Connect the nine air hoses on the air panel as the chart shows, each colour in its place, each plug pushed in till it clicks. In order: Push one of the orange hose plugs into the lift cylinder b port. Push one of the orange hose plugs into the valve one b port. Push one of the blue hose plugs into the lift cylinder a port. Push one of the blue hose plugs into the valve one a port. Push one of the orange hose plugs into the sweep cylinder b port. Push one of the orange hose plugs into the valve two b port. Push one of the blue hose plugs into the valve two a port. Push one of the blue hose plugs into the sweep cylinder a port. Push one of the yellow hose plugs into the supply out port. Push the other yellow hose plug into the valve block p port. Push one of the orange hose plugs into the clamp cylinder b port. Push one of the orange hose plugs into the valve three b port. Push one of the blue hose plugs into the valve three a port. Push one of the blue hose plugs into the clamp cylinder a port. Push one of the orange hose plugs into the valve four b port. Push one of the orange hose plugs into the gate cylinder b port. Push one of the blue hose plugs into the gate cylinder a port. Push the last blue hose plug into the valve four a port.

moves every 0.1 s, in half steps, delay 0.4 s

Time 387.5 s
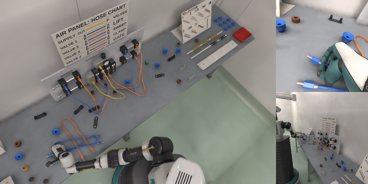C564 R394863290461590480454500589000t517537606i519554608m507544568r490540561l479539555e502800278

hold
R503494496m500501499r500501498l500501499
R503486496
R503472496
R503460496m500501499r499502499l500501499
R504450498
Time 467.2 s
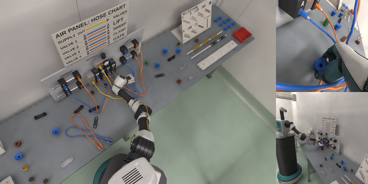C564 R521854436499600509574495568023t515519624i514570626m507545562r490543556l478542551e546792346

R496500499500500500500
R498498499
hold
hold
hold
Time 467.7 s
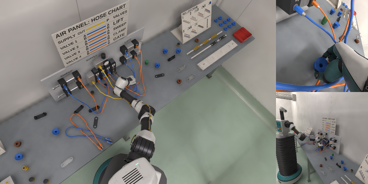C564 R521854436499600509574495567023t515519624i514570626m507545562r490543556l478542551e547791346

hold
hold
R498496496
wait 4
Rt500508499i501493498m500499503r500499502l500499501
Rt500497500i501507500m500498507r500498507l501498505
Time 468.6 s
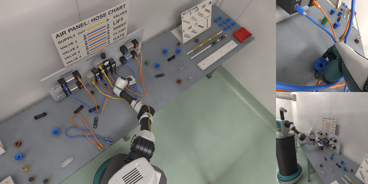C564 R521854436499600509574495568023t515519624i514570626m507545562r490543556l478542551e547792346

Rt500489500i501515500m500499507r500498506l501499506
Rt500488500i501516500m500499508l501498507
Rt500488500m500500506r500500503
Rt500492500r501500504
Ri500501500r500500503l500500502
Rr500500502
Rr500500501
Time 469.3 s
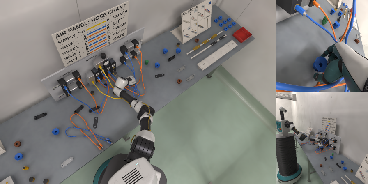C564 R521854436499600509574495567039t515509624i515584626m507543571r490540562l479540557e547792346

Rt500501500
hold
R499494497t500502499
R499486497t500502499
R499474497t500502499
R499462497t500502500
R498456496t499502500
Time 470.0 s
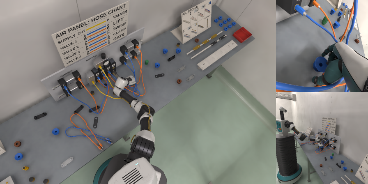C564 R521854436499600509574495567045t515505624i515587626m507543574r490540566l478539560e547792346

R495446497
R492442494
R487436494t500500501
R485436490
R482436488r499500500
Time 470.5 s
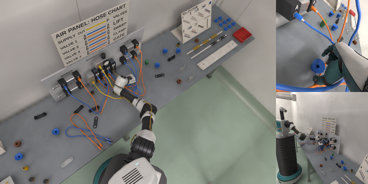C564 R520845435499600509574495567042t514508624i515587626m507543574r490540566l478539560e551787349

R482438483
R482438481
R484438477
R482440476r501500500
R484442477
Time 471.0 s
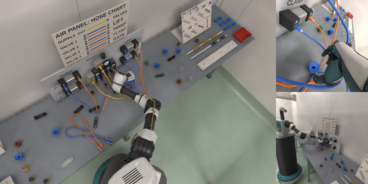C564 R517833434499600509574495567042t515508625i515587626m507543574r490540566l478539560e556778353

R489454481e509378533
R495472487e501396527
R497488491e496444514
hold
hold
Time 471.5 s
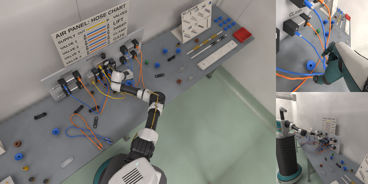C564 R513820429499600509574494567042t515508625i515587626m507543574r490540566l478539560e561758360

hold
hold
hold
Rt501499500
Rt500495500i499505500
Rt500489500i499512500
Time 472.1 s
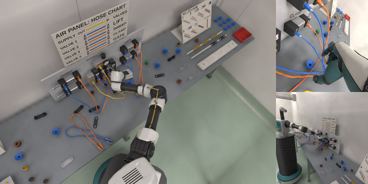C564 R513819428499600509574495567042t515508625i515587626m507543574r490540566l478539560e560751361

Rt500484499i500516499
Rt500485498i500514498
hold
Rt500495499
hold
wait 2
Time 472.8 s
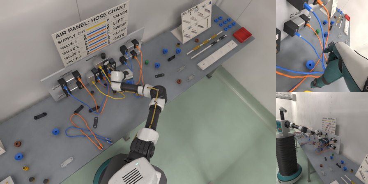C564 R513819428499600509574495567069t515490623i515604624m507543574r490540566l478539560e560751361

R501496496
R495500487496496499500
R481506471487488501500e502512497
R464512449476478503500e501524496
R446516430466468504500e501534491
R432516411459458506500e497540493
R418512397456446509500e494548494
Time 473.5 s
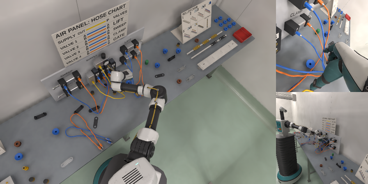C564 R511820426499600505572497570071t515488623i515604624m507543574r490540566l478539560e560752361

R407500384454436510500
R403490379457430514500
R404480378460426516500
R409470384466426518500
R422466394473430518500
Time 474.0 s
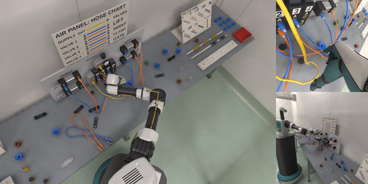C564 R495823404498596473541526588071t515488623i515604624m507543574r490540566l478539560e559761359

R435464410479438517500
R451468429486450514500
R467474452491466511500
R482484473496482507500
hold
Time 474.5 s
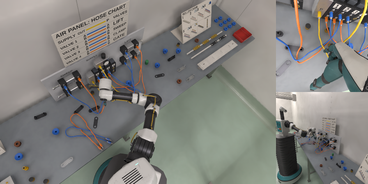C564 R475817377509586450484550585071t515488623i515604624m507543574r490540566l478539560e554772357

hold
hold
hold
hold
hold
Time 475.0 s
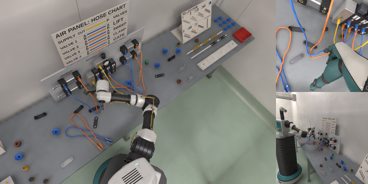C564 R471814371513585449468553579071t515488623i515604624m507543574r490540566l478539560e552774356

hold
R498498499
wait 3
R485506483497488505500t500510501i500489501
R470516465493476510500t500512501i500488501
R454526447492466516500t500513501i500487500
R446530440491462520500t500510497i500489490
